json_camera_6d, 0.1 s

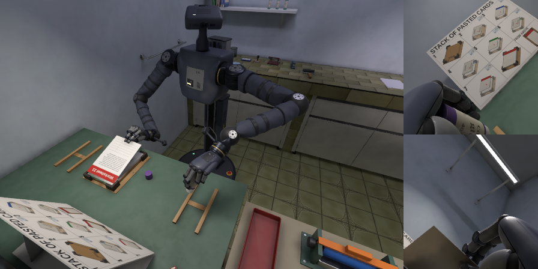R -359 34 932, -52 51 -68, 13 -74 -65, 0, tips 15 41 123, 25 53 125, 6 53 125, -10 43 56, -22 42 51. L -34 178 692, -32 90 31, 64 -4 77, 23, tips 15 -28 124, 24 -65 125, 6 -67 125, -10 -43 56, -22 -41 51. Base. Camera 1506, 1 -79 -61
{"right": {"position": [-0.359, 0.034, 0.932], "rotation": [0.841, 0.434, -0.322, 0.134, -0.745, -0.654], "gripper": 0.000, "thumb": [0.015, 0.041, 0.123], "index": [0.025, 0.053, 0.125], "middle": [0.006, 0.053, 0.125], "ring": [-0.010, 0.043, 0.056], "little": [-0.022, 0.042, 0.051]}, "left": {"position": [-0.034, 0.178, 0.692], "rotation": [-0.701, -0.441, 0.561, 0.638, -0.036, 0.769], "gripper": 0.023, "thumb": [0.015, -0.028, 0.124], "index": [0.024, -0.065, 0.125], "middle": [0.006, -0.067, 0.125], "ring": [-0.010, -0.043, 0.056], "little": [-0.022, -0.041, 0.051]}, "base": [0.000, 0.000, 0.000]}

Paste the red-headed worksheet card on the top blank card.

{"right": {"position": [-0.356, 0.038, 0.935], "rotation": [0.841, 0.434, -0.324, 0.139, -0.751, -0.645], "gripper": 0.000, "thumb": [0.018, 0.057, 0.117], "index": [0.022, 0.044, 0.121], "middle": [0.005, 0.043, 0.119], "ring": [-0.011, 0.042, 0.056], "little": [-0.021, 0.041, 0.051]}, "left": {"position": [-0.035, 0.177, 0.692], "rotation": [-0.701, -0.440, 0.561, 0.638, -0.036, 0.769], "gripper": 0.008, "thumb": [0.016, -0.041, 0.121], "index": [0.023, -0.060, 0.123], "middle": [0.006, -0.061, 0.123], "ring": [-0.010, -0.044, 0.056], "little": [-0.021, -0.041, 0.051]}, "base": [0.000, 0.000, 0.000]}
